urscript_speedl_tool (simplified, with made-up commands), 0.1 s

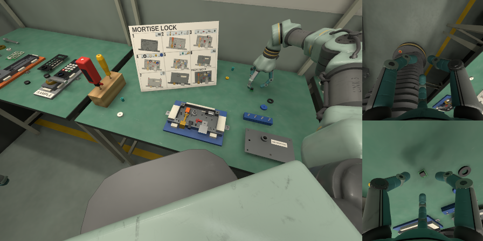R 386 491 578, -2 100 -5, 14 -5 -99, 61, tips 0 -38 147, 33 19 147, -33 19 146. L -488 370 68, 0 100 0, -59 0 81, 41, tips 0 21 147, 18 -11 147, -37 -22 146. Base. Camera 539, 0 82 57, 100 0 0

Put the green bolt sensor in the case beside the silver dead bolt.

right: speedl(in_tool([0.000, 0.000, 0.000, 0.00, 0.00, 0.00]), a=5)
right: rq_move(147)
right: set_thumb([0.000, 0.000, 0.000])
right: set_index([0.000, 0.000, 0.000])
right: set_middle([0.000, 0.000, 0.000])
left: speedl(in_tool([0.000, 0.000, 0.000, 0.00, 0.00, 0.00]), a=5)
left: rq_move(182)
left: set_thumb([0.000, 0.000, 0.000])
left: set_index([0.000, 0.000, 0.000])
left: set_middle([0.000, 0.000, 0.000])
set_base([0.000, 0.000, 0.00])
